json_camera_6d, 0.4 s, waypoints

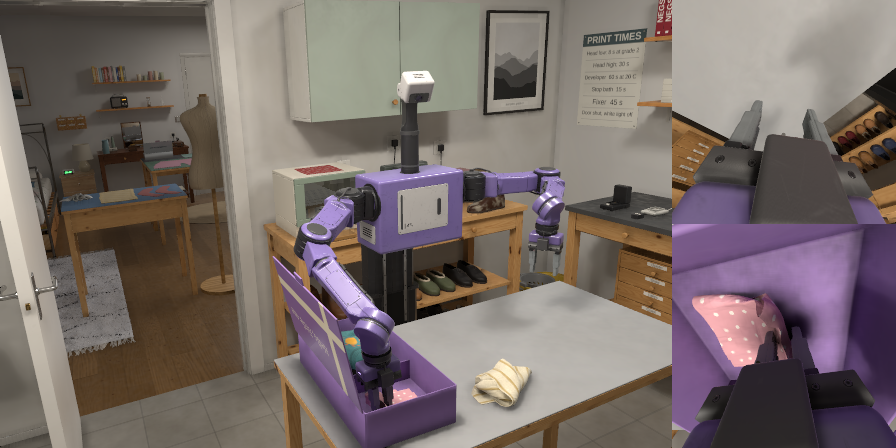R 109 433 1244, 11 95 30, -91 21 -35, 24. L 667 146 1671, 4 96 27, -82 -12 56, 60. Base. Camera 786, -5 -96 -27
{"right": {"position": [0.109, 0.433, 1.244], "rotation": [0.398, 0.231, -0.888, -0.911, 0.215, -0.352], "gripper": 0.024}, "left": {"position": [0.667, 0.146, 1.671], "rotation": [-0.570, 0.248, -0.783, -0.821, -0.121, 0.559], "gripper": 0.060}, "base": [0.000, 0.000, 0.000]}

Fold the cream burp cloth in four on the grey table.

{"right": {"position": [0.097, 0.432, 1.237], "rotation": [0.398, 0.226, -0.889, -0.917, 0.117, -0.381], "gripper": 0.024}, "left": {"position": [0.667, 0.146, 1.671], "rotation": [-0.570, 0.248, -0.783, -0.821, -0.121, 0.559], "gripper": 0.060}, "base": [0.000, 0.000, 0.000]}
